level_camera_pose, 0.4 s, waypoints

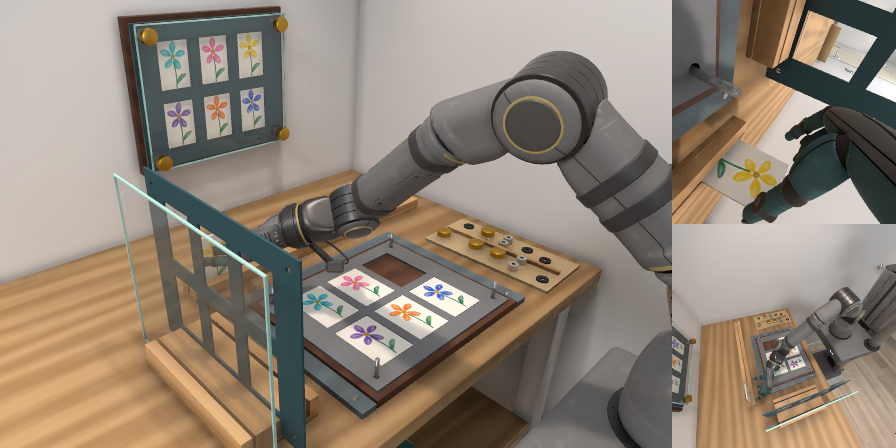R -157 428 738, -63 45 64, -72 -1 -70, 54, tips 12 -6 104, 12 84 105, 5 36 62. Base. Camera 511, 1 45 89, 100 -2 0
R461607434437545564428499430054t500500500i500500500m500500500 B500500500

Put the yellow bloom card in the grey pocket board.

R455611441439544566427500432054m500500499
